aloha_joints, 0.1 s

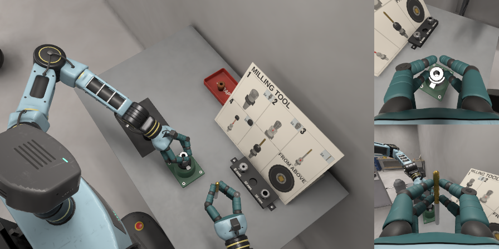R joints -17 15 28 137 -74 77 -144, 372 -172 306, 43 90 0, 90 -43 0, 7, tips 19 -12 130, 19 11 131, -19 11 131, -19 -11 131. L joints 86 54 -110 126 -117 23 -78, 412 13 144, 26 -72 -64, -94 -34 0, 3, tips 18 12 128, 19 -7 126, -19 -21 131, -19 21 131. Torso joints 781. Base. Camera 169 -318 1189, 28 35 -89, 74 -67 -4
[1.493, 0.944, -1.927, 2.197, -2.034, 0.397, -1.360, 0.03, 0.018, 0.012, 0.128, 0.019, -0.007, 0.126, -0.019, -0.021, 0.131, -0.019, 0.021, 0.131, -0.295, 0.254, 0.486, 2.389, -1.297, 1.338, -2.509, 0.06, 0.019, -0.012, 0.130, 0.019, 0.011, 0.131, -0.019, 0.011, 0.131, -0.019, -0.011, 0.131, 0.781, 0.000, 0.000, 0.000]

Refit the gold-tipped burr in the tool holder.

[1.495, 0.946, -1.928, 2.198, -2.032, 0.397, -1.363, 0.27, 0.018, 0.030, 0.131, 0.019, -0.028, 0.131, -0.019, -0.028, 0.131, -0.019, 0.027, 0.131, -0.295, 0.254, 0.486, 2.390, -1.298, 1.337, -2.508, 0.00, 0.019, -0.004, 0.127, 0.019, -0.001, 0.125, -0.019, 0.000, 0.126, -0.019, 0.001, 0.125, 0.781, 0.000, 0.000, 0.000]
